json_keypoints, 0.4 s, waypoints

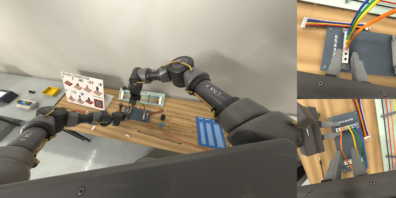R 566 46 187, 7 20 -98, 94 -33 0, 20. L 561 112 57, 59 -26 -77, -41 -91 -1, 20. Base. Camera 124 -10 829, 59 -8 -80, -14 -99 0
{"right": {"points": [558.0, 22.2, 304.3, 547.7, 52.5, 187.0, 585.2, 39.4, 187.1]}, "left": {"points": [490.1, 142.7, 148.7, 552.3, 93.6, 56.4, 568.7, 130.0, 56.7]}, "base": [0.0, 0.0, 0.000]}

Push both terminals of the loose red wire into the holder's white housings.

{"right": {"points": [492.5, -17.6, 319.2, 475.1, 16.2, 201.8, 529.0, -4.4, 202.0]}, "left": {"points": [435.9, 172.8, 199.1, 495.6, 117.8, 106.8, 517.3, 166.1, 107.2]}, "base": [0.1, 0.0, 0.000]}
